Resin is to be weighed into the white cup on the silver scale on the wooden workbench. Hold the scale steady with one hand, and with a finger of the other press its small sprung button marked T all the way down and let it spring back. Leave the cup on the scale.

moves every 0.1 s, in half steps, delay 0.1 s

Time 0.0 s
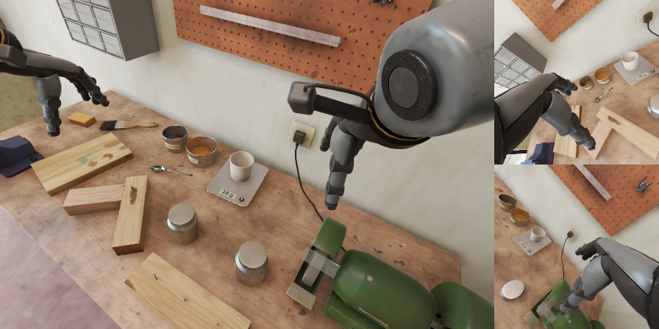C544 R537562312500600500526500596096t517487622i529606624m506607625r482607621e573548218 L422570353500600500475500403096t517513622i529394623m506393625r482393621e348569291

hold
Rt507504501i500503499m500501500
Rt537526501i501512494m500509498r500504499
Rt558556488i503527483m500525493r499513495
Rt550581467i504531477m500533487r497527485
Rt511587454i503523481m500529484r497530480
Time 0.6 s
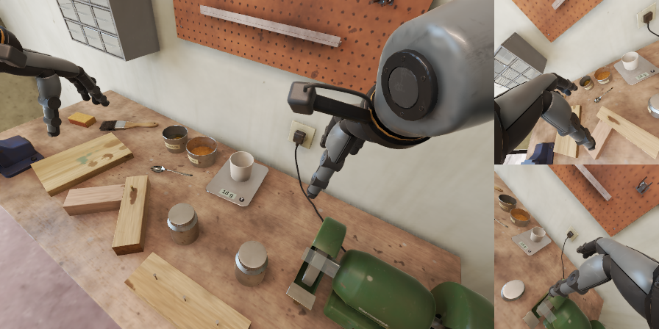C544 R537562312500600500526500596090t555511623i530617619m506618623r482612620e573548218 L422570353500600500475500403096t517513622i529394623m506393625r482393621e348569291

Rt482564463m500520484
Rt481530483i501506494m500509491
Rt489508497i500502498m500502498r500502498
Rt496492507i498479516m500479514r501489509
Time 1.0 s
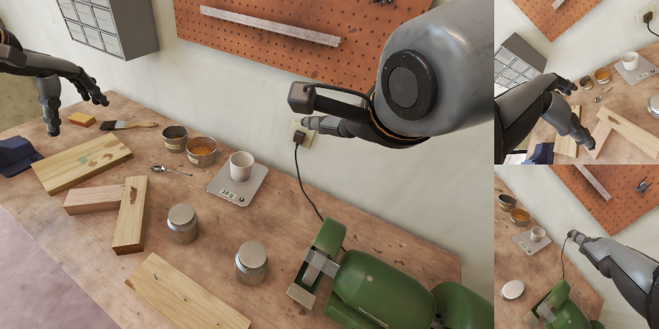C544 R537562312500600500526500596028t565599576i533638603m506650604r478641600e573548218 L422570353500600500475500403096t517513622i529394623m506393625r482393621e348569291

Rt491479513i494443527m500426516r505449520
Rt481465511i492421520m500402482r508410498
Rt469457501i494434505m500426458r507416459
Rt472466494i497462496m500468462r503454452
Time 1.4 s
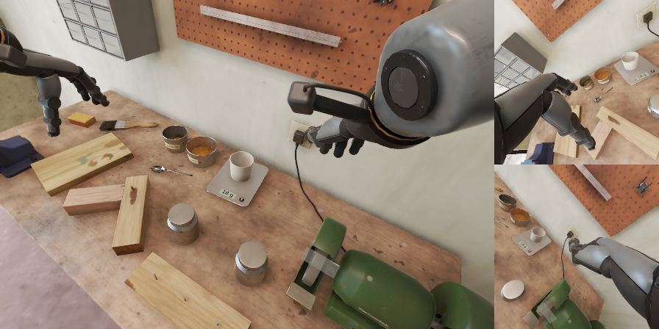C544 R537562312500600500526500596000t554581587i527586628m506575618r484586619e573549218 L422570353500600500475500403096t517513622i529394623m506393625r482393621e348569291

Rt481478493i499484496m500493484r500489470
Rt490491495m500498493r500498491
Rt489495496m500499494r500500494 Lm500501500r500501500
R497504508t490497495i501507503m500500496r500500496 L507504502500502500500t500495502i499506501m500506500r501506500
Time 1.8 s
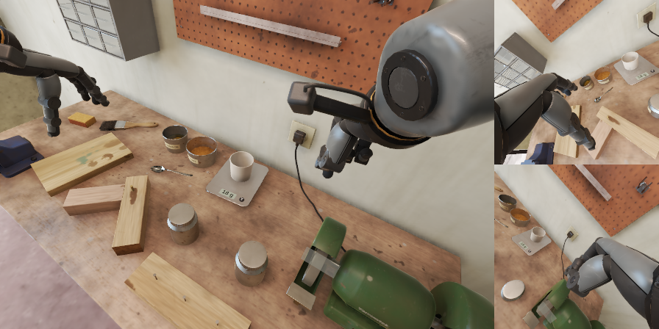C544 R537562312500600500526500596000t535548586i523539620m506544579r487540571e573548218 L422570353500600500475500403096t517513622i529394623m506393625r482393621e348569291

R488510519500502500500t490497496i501510504 L522510507500506500500t500489502i499511501m500512500r501512500
R477524541498506501500t491497495 L544522515500512500500i499512501m500512500r501512500
R466540562498510501500t491496496 L566536522502518499500t500489500i499512500m500512500r501512500
R459554578498510501500t491496495i501510504 L579546528502524499500t500490500i499512500m500512500r501512500
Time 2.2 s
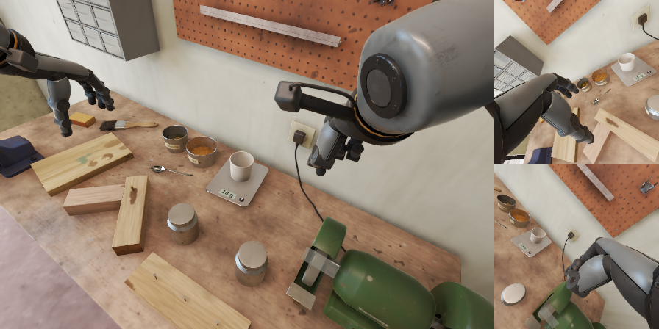C544 R535565317500600499528501596000t535547586i523536619m506544575r487540567e572550224 L427572354500600500470500405083t517503624i528405625m506404625r483404621e351570293

R456562581500510500500t493498497i500506502 L583554528501526497500t500490500i499511500m500512500r501511500
R456566577500512500500t497499498i500502501 L583558526501524497500t500490500i500504500m500505500r500505500
R456572570501512502500t498500499i500501501 L579564523502524499500t500497500i500503500m500504500r500504500
R459578567501512502500t499501499 L575570523502526499500t500498500r500502500
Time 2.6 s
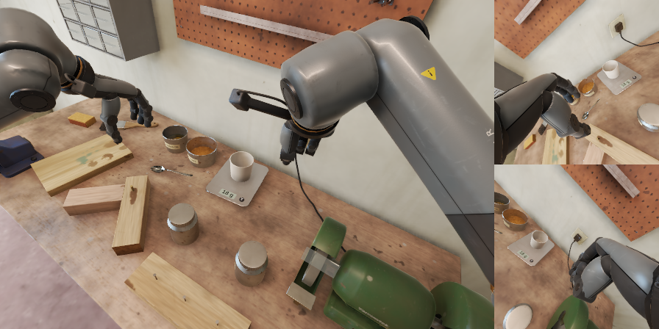C544 R524580335499600498537502593000t525543581i524549624m506544575r487540567e564558245 L447585361500600500451500413056t517490624i527418625m506417625r484417621e364576300

R465582565500512500500 L571574522503526497500m500501500
R467588560500512500500e459540550 L565580520503526497500t500492499i500505499m500502499
R469594554500512500500t499501500i500499500 L561586520501526497500t500501500i500501500m500501500
R474596549501512502500 L554588518501526497500t500495500i500503500m500502500
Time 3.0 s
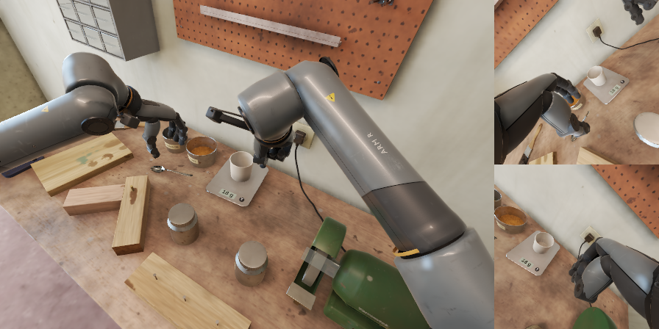C544 R517595347499600497544503590000t524543581i524548624m506544575r487540567e557564254 L460600365501600501437501422052t517488624i527420625m506419624r484419621e371581301

R478598543499512503500 L549592516504526499500t500501500i500498500m500499500
R479604536498512501500 L542598514504524499500i500498500m500499500
R482606532500510500500i500499500 L535598512501524497500
R486600525501510502500e463542516 L527592509501524497500
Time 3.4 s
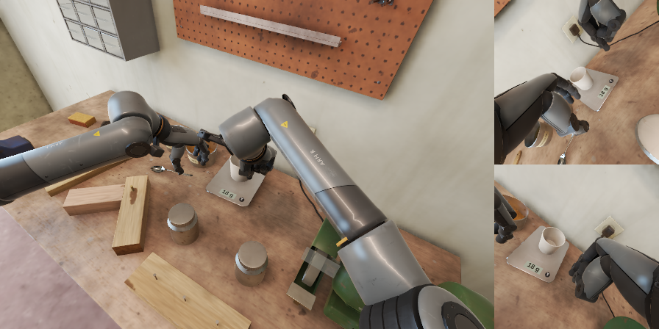C544 R511616357498600496552505586000t523544581i524548624m506544575r487540567e548571262 L471620369501600502423502436050t517486624i527420625m506419624r484419621e380587301

R492586518501510502500e468540510 L520580507501520497500
R495564510500508500500 L512560504502514499500
R496540506 L507540502502510499500
R498520501 L503520501
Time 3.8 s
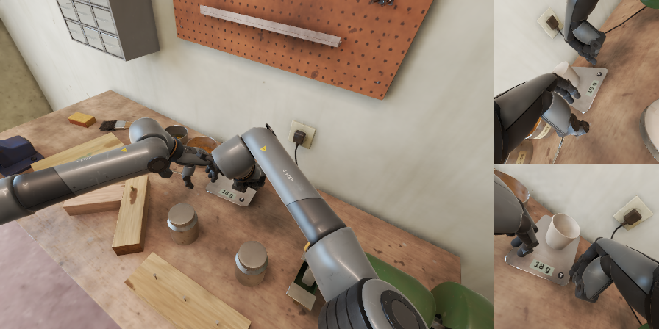C544 R509635361497600495557506582000t523544581i524547624m506544575r487540567e541579265 L476637370502600502414503449051t517487624i527419625m506419624r484419621e386591300

R500508500
R502502499
hold
hold
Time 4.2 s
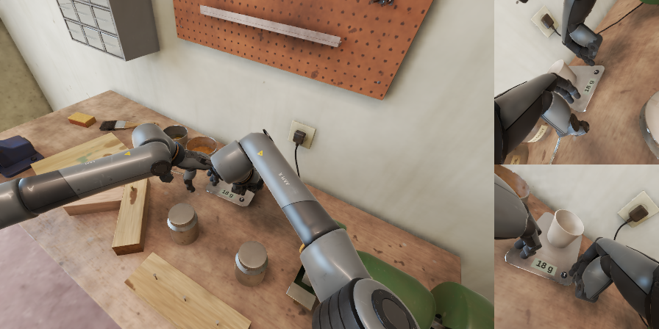C544 R509638362497600495557505582000t523544581i523547624m506544575r487540567e540579265 L477640370503600502413504450052t517487624i527419625m506419624r484419621e386591300

L500508500
L499522503
L500532504
L501532504
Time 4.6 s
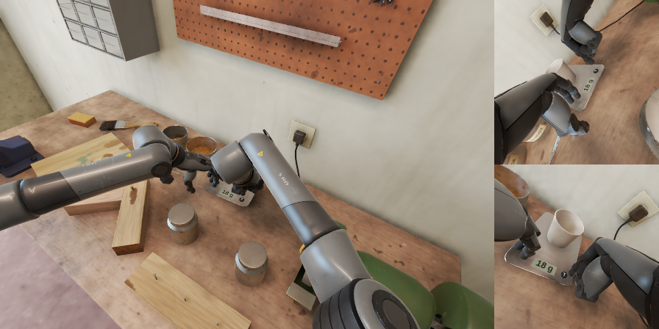C544 R509638362497600496557505582000t523544581i523547624m506544575r487540567e540579265 L476643371503600502413504450052t517487624i527419625m506419624r484419621e387593299

L501526502
L500522500
hold
Li500498501
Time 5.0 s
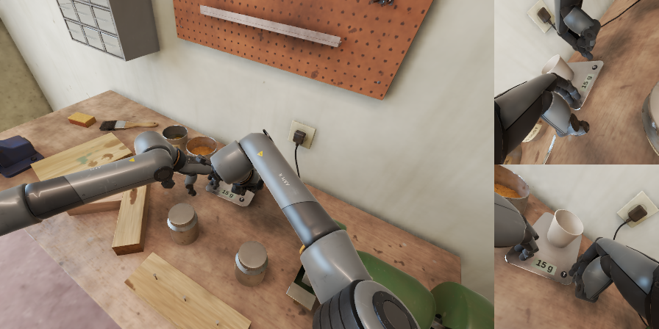C544 R508637361497600496557505582000t523544581i523547624m506544575r487540567e540579265 L477645371504600503413505450050t517487624i526421624m506420624r484419621e388593299

Li500497501
Lm500498501
L497522499i500496501
R500510504 Li500495501
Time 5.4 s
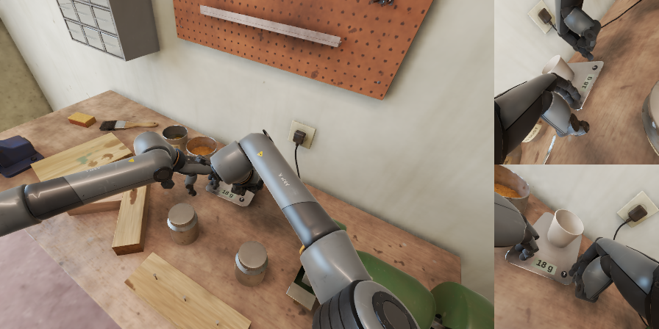C544 R508637361497600496557505582000t523544581i523547624m506544575r487540567e540579265 L477645371505600503413506450050t517487624i526421625m506420624r484419621e388594299

R501522508 L497518499
R501530508
R503532507 L500516500i500495500
R502530506 L500514500
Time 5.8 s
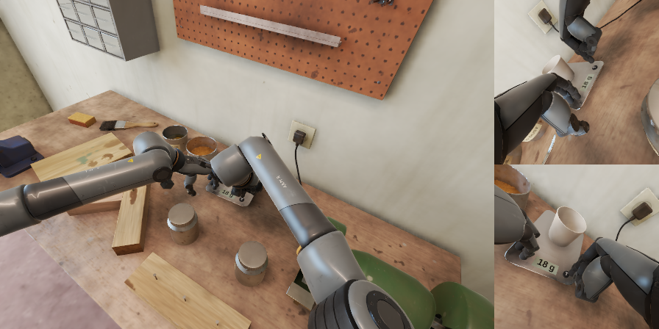C544 R508641362497600496557505582000t523544581i523547624m506544575r487540567e539581265 L477645371505600503413506450051t517487624i526421625m506419625r484419621e388594299

R501526504 Li501494500
R503520503 L500512500
R503522501
R503524501498502501500i500502501 Li500499500m500499501
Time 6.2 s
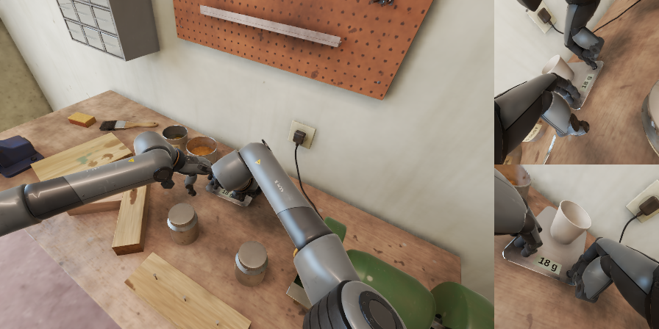C544 R509645363497600496557505582000t523543581i523546623m506544575r487540567e538582265 L477645371504600503413505450053t517487624i527417625m506419624r484419621e388593299

hold
R501522497497500499500 Li500501500
Ri500505502 L500514500i500502500
Li500502500
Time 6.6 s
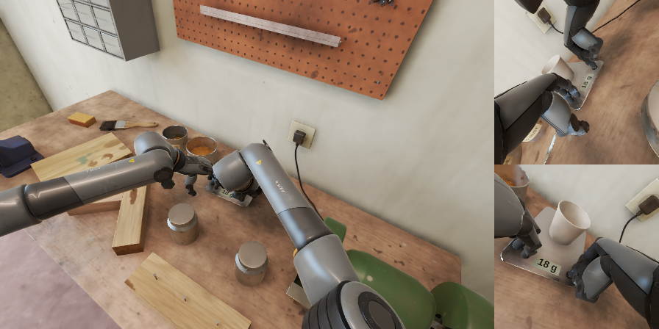C544 R509645363497600497558504581000t523543581i523544623m506544575r487540567e538582265 L477645371504600503413505450053t517487624i527416625m506419624r484419621e388593299

R501530497 Li500503500
R504544499i500506502
R504548499 Li500503500
Li500503500
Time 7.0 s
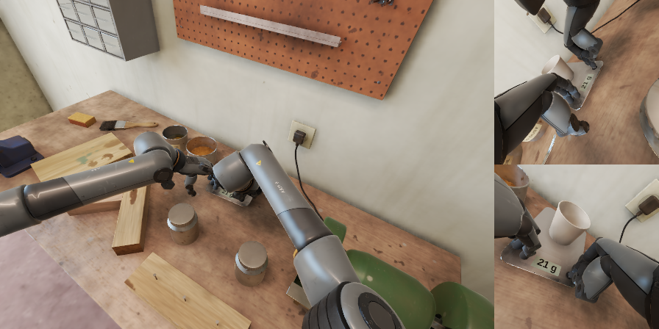C544 R509645364497600498558503582000t523543581i523542622m506544575r487540567e538582266 L477645371504600504413505450053t517487624i527417625m506418625r484419621e388594299

R500530496
R495504493 Lm500501501
R496480495i501509503 Li500501499
R498456501i501508503e508488499 L497514503
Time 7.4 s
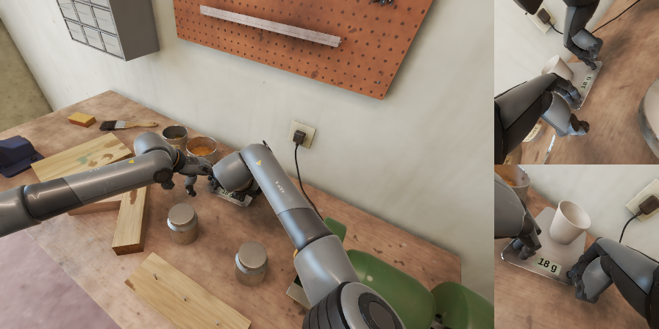C544 R509645363497600497558505582000t523543581i523546623m506544575r487540567e538582265 L477645371504600503413505450051t517487624i527420625m506419625r484419621e388594299

R499438503i500504501 L494504502i500499500m500498501
R498434501i500498499 L494486502
R494432496i500495499 L497460503i500499501m500498501
R489430487i500496499 L500436500m500500499
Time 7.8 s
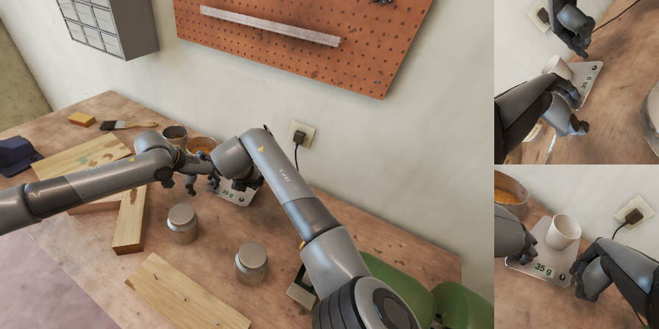C544 R508631363497600496558505581000t523544581i524550624m506544575r487540567e541576266 L476643371503600502413504450051t517487624i527420624m506419625r484419621e387592300

R483434479 L493426492
R483440477 L481422488
R483452477 L473428485
R484462480 L466438483
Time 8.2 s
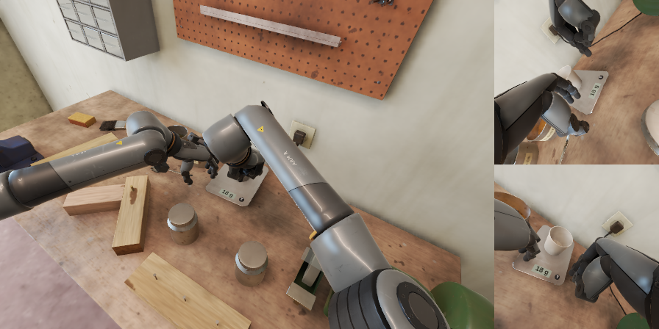C544 R505619359497600496558505581000t523544581i524548624m506544575r487540567e543572266 L475629370503600503413504450052t517487624i527419625m506419624r484419621e384589301

R488474485e502498499 L470454484
R494484489 L480472486
R495492493 L489486493
hold
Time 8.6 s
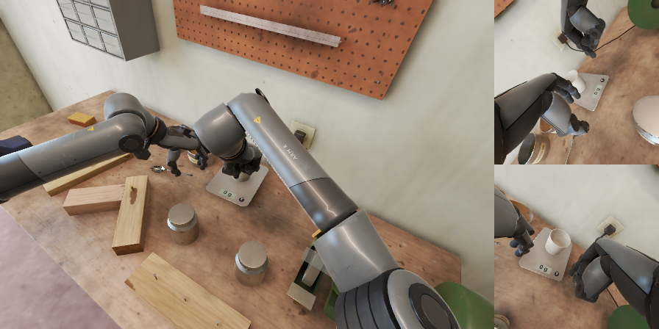C544 R503613355497600496558505581000t523544581i524548624m506544575r487540567e544571265 L469619367503600503413504450052t517487624i527419625m506419624r484419621e376586300

R500500500
hold
hold
hold
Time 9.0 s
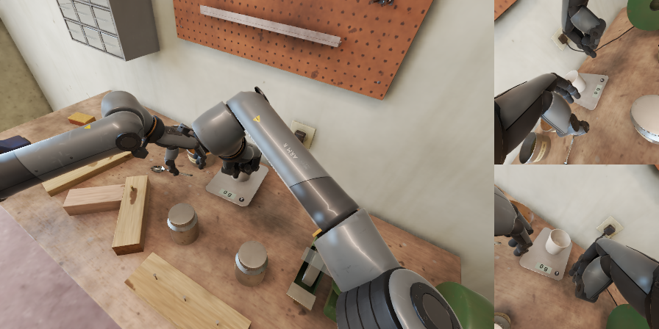C544 R503612355497600496558505581000t523544581i524548624m506544575r487540567e544571265 L468618367503600502413504450052t517487624i527419625m506419624r484419621e376586300

hold
hold
hold
hold
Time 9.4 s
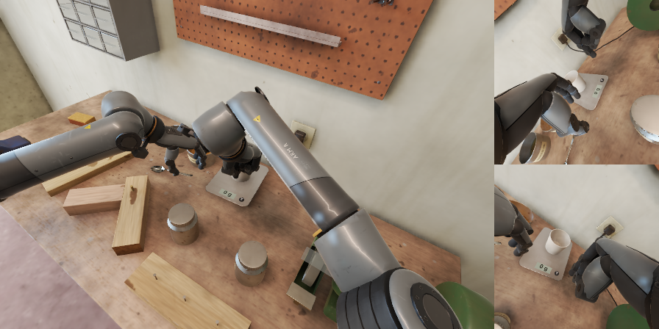C544 R503612355497600496558505581000t523544581i524548624m506544575r487540567e544571265 L468618367503600502413504450052t517487624i527419625m506419624r484419621e376586300

hold
hold
hold
hold
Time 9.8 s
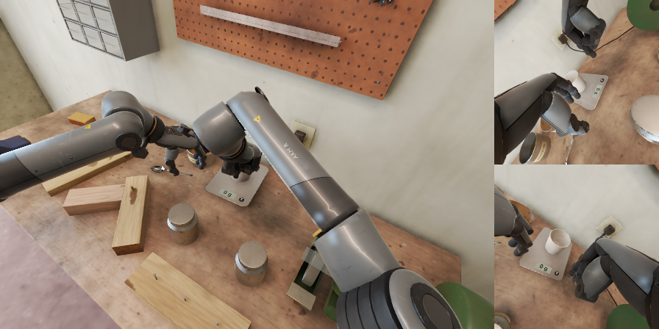C544 R503612355497600496558505581000t523544581i524548624m506544575r487540567e544571265 L468618367503600502413504450052t517487624i527419625m506419624r484419621e376586300

hold
hold
hold
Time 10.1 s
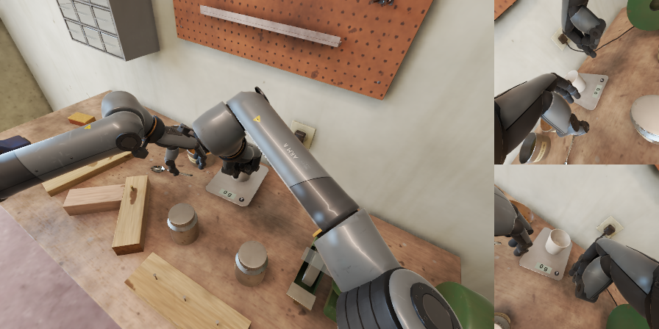C544 R503612355497600496558505581000t523544581i524548624m506544575r487540567e544571265 L468618367503600502413504450052t517487624i527419625m506419624r484419621e376586300

R500500500
done
